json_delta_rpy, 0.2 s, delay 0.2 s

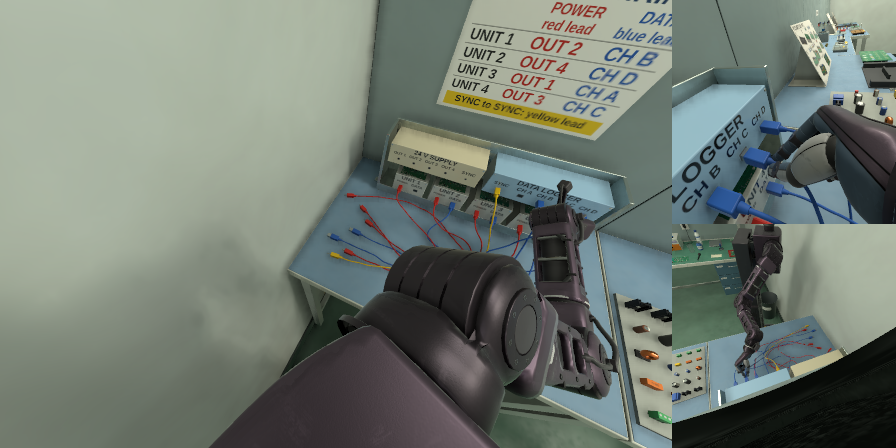R -66 -725 1029, 23 -70 -67, -95 -31 0, 0, tips 12 30 105, 14 44 106, 5 37 59, -8 34 53, -17 32 48. Base. Head -45 55. Camera 98 -53 1525, 41 -40 -82, -71 -71 0

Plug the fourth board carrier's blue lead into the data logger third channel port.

{"arm": {"position": {"x": 2.9, "y": -4.9, "z": -1.2}, "middle": {"middle_x": 0.0, "middle_y": 0.0, "middle_z": -1.5}, "ring": {"ring_x": 0.0, "ring_y": -0.1, "ring_z": -0.9}, "little": {"little_x": -0.7, "little_y": 0.0, "little_z": -1.0}}}
